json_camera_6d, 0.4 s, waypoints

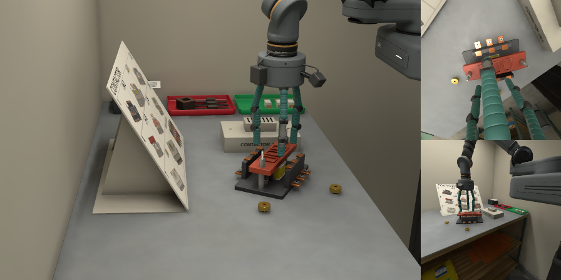R 147 6 1332, -1 93 36, -7 -36 93, 80. Base. Camera 1427, 1 -93 -36
{"arm": {"position": [0.147, 0.006, 1.332], "rotation": [-0.997, 0.016, -0.072, -0.073, -0.358, 0.931], "gripper": 0.080}, "base": [0.000, 0.000, 0.000]}

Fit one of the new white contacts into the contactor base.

{"arm": {"position": [0.149, -0.040, 1.341], "rotation": [-0.999, -0.008, -0.035, -0.030, -0.358, 0.933], "gripper": 0.035}, "base": [0.000, 0.000, 0.000]}
